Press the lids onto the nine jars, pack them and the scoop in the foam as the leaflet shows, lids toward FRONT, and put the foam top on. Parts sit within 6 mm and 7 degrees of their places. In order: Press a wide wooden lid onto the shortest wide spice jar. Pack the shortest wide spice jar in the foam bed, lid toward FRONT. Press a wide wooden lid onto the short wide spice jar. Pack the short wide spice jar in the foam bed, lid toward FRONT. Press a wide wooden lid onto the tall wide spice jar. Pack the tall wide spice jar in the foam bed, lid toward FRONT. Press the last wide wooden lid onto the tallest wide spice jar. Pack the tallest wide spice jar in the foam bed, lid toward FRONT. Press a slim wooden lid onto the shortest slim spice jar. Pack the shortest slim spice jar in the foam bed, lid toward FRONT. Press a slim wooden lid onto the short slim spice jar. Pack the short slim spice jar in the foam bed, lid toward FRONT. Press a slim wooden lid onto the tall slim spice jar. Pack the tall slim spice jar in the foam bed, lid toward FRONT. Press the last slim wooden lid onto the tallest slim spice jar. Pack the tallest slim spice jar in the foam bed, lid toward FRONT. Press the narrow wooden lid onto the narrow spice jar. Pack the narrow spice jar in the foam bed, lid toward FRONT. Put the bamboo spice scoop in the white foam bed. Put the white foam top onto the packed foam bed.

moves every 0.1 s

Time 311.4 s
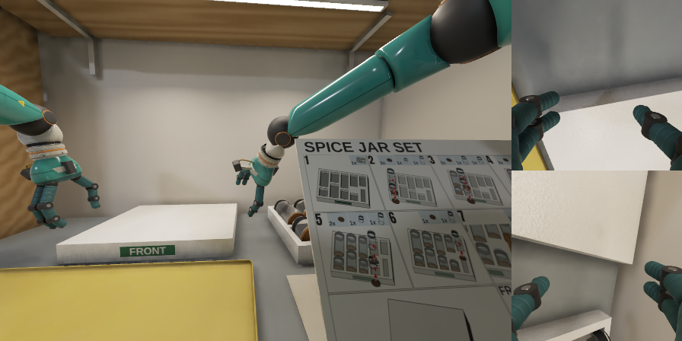C504 R491526381461574555471433569100t500441645i512558647m488558646e572453311 L381534359515597519504480598077t500547646i512453647m488453646e391461277

R512515493483515490500e480497502
R508514490484514491500e479499502
R503510488484513493500e479499501
R499506488485512495500e477501502
R496504488486512496500e478502501
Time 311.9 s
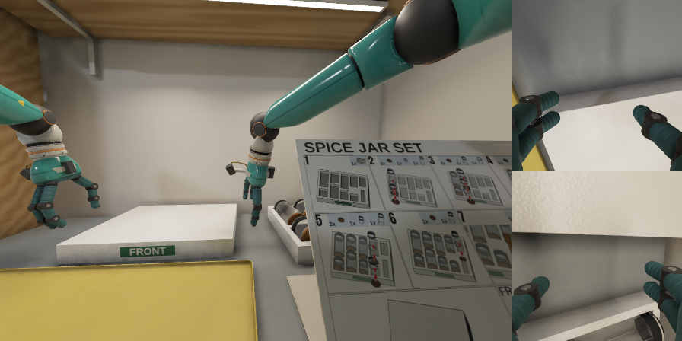C504 R495533375485592536484462591100t500441645i512558647m488558646e560453312 L381534359515597519504480598077t500547646i512453647m488453646e391461277

R494503488487511497500e478501500
R493501490489510499500e482500499
R492499491492508499500e483501500
R493499492493506499500e487501499
R494499494495504500500e491500499
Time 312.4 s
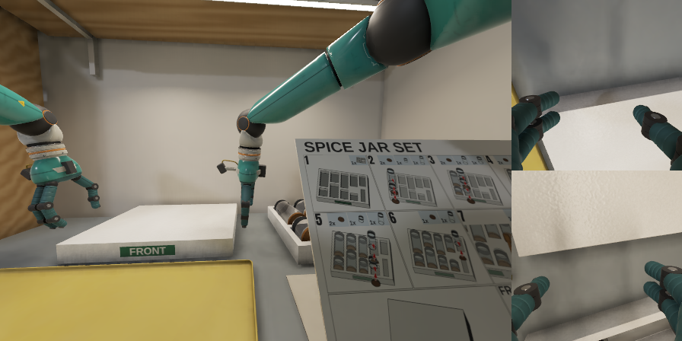C504 R491533369493598519500481598100t500441645i512558647m488558646e550453312 L381534359515597519504480598077t500547646i512453647m488453646e391460277

R496499497497503500500
hold
hold
hold
R500511499 L500511499
